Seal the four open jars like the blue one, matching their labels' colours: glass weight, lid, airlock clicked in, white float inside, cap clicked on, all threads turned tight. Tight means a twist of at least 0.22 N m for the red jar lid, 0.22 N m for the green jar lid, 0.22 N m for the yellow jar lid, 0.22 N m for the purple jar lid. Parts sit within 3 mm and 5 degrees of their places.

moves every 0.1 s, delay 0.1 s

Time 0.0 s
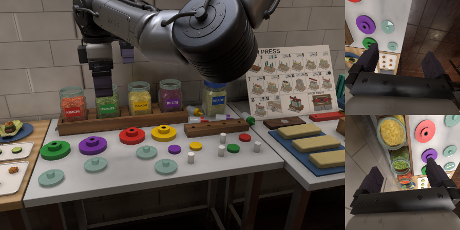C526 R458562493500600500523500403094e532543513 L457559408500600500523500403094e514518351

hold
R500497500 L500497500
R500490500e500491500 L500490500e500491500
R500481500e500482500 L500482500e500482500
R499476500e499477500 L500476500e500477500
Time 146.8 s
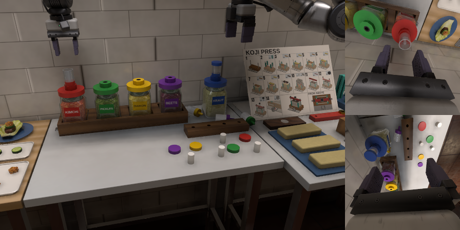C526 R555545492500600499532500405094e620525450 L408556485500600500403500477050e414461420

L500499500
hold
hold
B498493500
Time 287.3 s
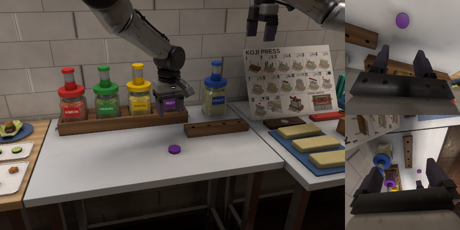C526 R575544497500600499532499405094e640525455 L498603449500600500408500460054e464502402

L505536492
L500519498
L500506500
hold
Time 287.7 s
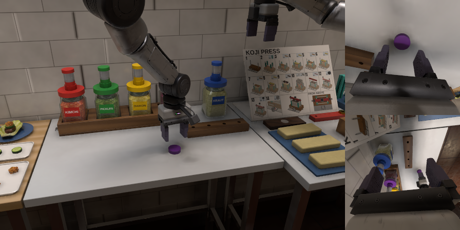C526 R575544497500600499532500405094e640525455 L500616446500600500408500460054e469508403

hold
L500510500e502504506
L499520500
L500525501
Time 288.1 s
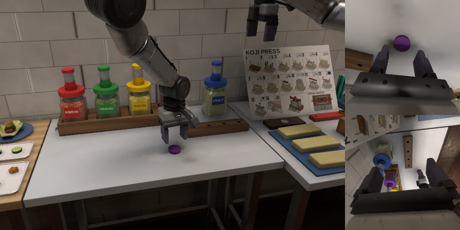C526 R575544497500600499532500405094e640525455 L500620446500600500408500460054e470510405

L501523500
L500519500
L499513500
L500506500
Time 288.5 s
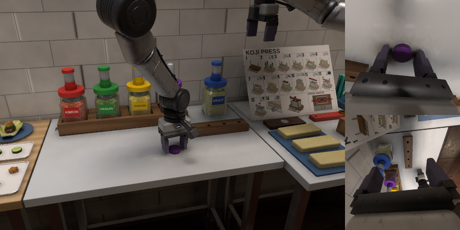C526 R575544497500600499532500405094e640525455 L500628446500600500408500460054e474514408

hold
hold
L500500500500500500478
hold
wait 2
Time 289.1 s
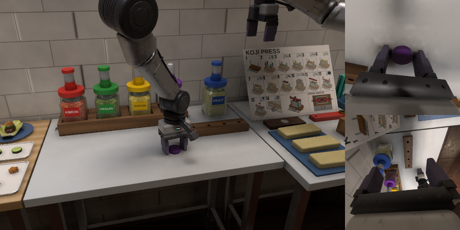C526 R575544497500600499532500405094e640525455 L500628446500600500408500460054e475514408

hold
hold
L500498500
L500490500
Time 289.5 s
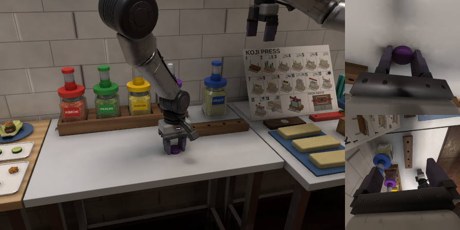C526 R575544497500600499532500405094e640525455 L500628446500600500408500460041e475514408

L499480500
L499471499
L500465501
L500456506500500499500e477477491
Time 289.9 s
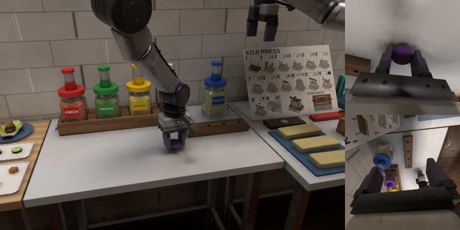C526 R575544497500600499532500405094e640525455 L500619446500600500408500461041e469508403

L499447514501500498500e474474494
L497443524501500498500e475475499
L497444533501500497500e478479506
L497447542501500497500e481485512
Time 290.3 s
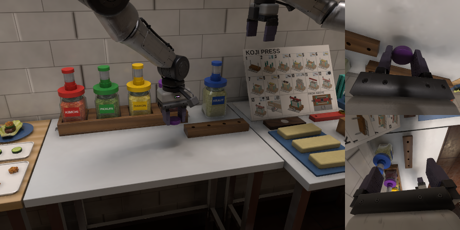C526 R575544497500600499532500405094e640525455 L500597453502600501408502461041e459498403

L496451547501500497500e484491517
L496455550501500497500e487496522
L496458554502500496500
L496462557502500496500
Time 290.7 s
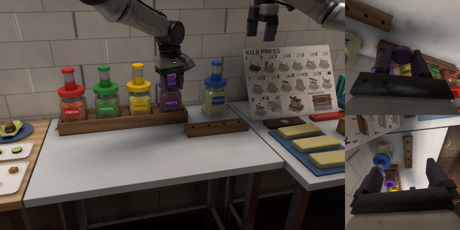C526 R575544497500600499532500405094e640525455 L498576472507600502408507461041e453496412

L495466558501500497500
L495472561501500497500
L495481560501500497500
L496498547
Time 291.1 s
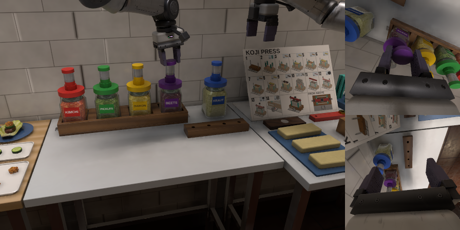C526 R575544497500600499532500405094e640525455 L496563497512599504409512461041e453500428

L498512530501500499500
L499512512
L499505503
hold
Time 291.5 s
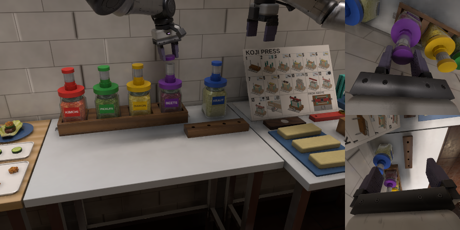C526 R575544497500600499532500405094e640525455 L495566509513599505409514461041e455503434

hold
L501505500501500498500
L501510500502500497500
L501510500
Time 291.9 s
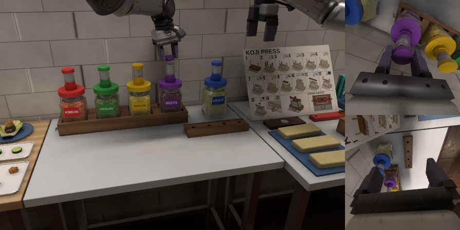C526 R575544497500600499532500405094e640525455 L495567509515599506409516461041e456503433

L501507501
L502504502499500501500
L504502501498500503500
L503502501496500509500
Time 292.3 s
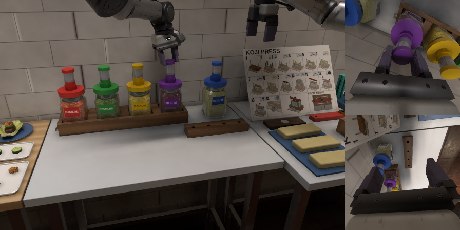C526 R575544497500600499532500405094e640525455 L496570509515599506409516461041e457505434

L500503500494500514500
L500502501495500511500
hold
L500500500
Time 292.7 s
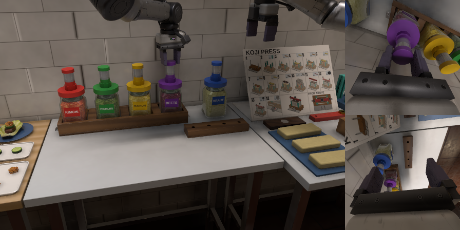C526 R575544497500600499532500405094e640525455 L496571509500600499408500461041e459507439

hold
L500501500
L500505500
L499509499
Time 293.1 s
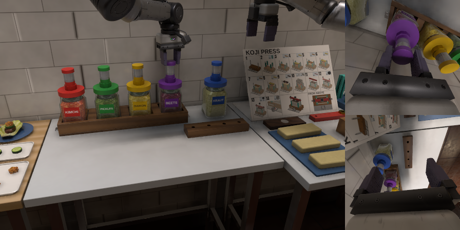C526 R575544497500600499532500405094e640525455 L496572509500600499408500460041e459507439

L499509500e500500501
L500510499
hold
L500508500
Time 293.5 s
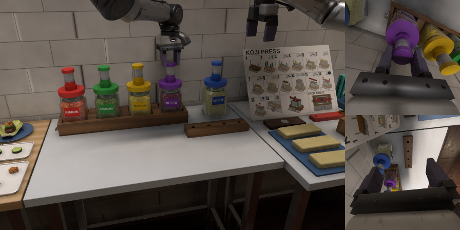C526 R575545497500600499532500405094e640525455 L496572509500600500408500461041e459507439

L500505500
L500502500
L500500500
L500499500
hold
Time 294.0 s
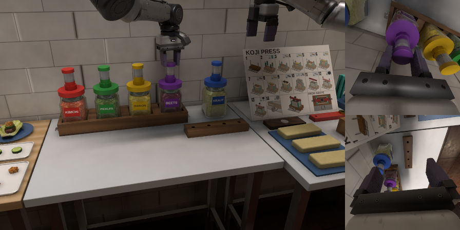C526 R575544497500600499532500405094e640526455 L496572509500600500408500461041e459507439

hold
hold
L500499500500500500513
hold
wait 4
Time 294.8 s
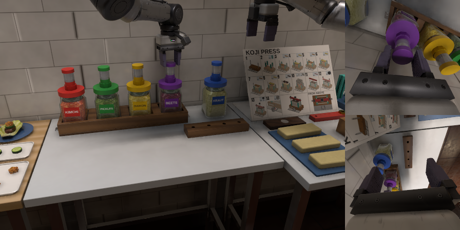C526 R575544497500600499532500405094e640525455 L496572509500600500408500461054e459506439

hold
hold
L500491500
L500481498
L502472488
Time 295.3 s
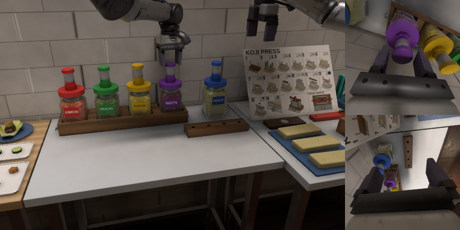C526 R575544497500600499532500405094e640525455 L496569509500600500408500461054e458505438

L506468475
L509471462
L511479456
L510492460
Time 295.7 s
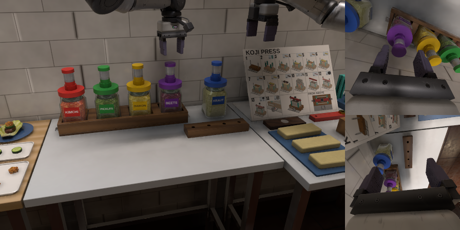C526 R575544497500600499532500405094e640525455 L499557497500600500408500461054e453500428

L507502471
L504504486
hold
L500500500
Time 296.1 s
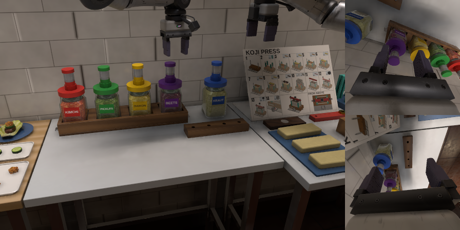C526 R575544497500600499532499405094e640525455 L501557487500600500408500461054e453499423

hold
hold
L500500500
hold
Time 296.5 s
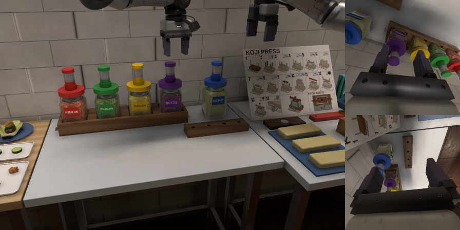C526 R575544497500600499532500405094e640525455 L501557487500600500408500461054e453498423

hold
hold
hold
hold
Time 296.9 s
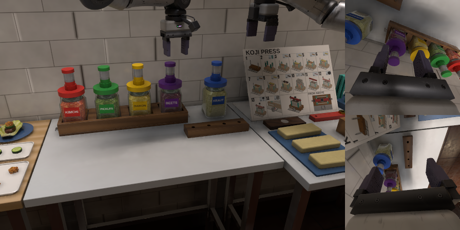C526 R575544497500600499532500405094e640525455 L501557487500600500408500461054e453498423

done
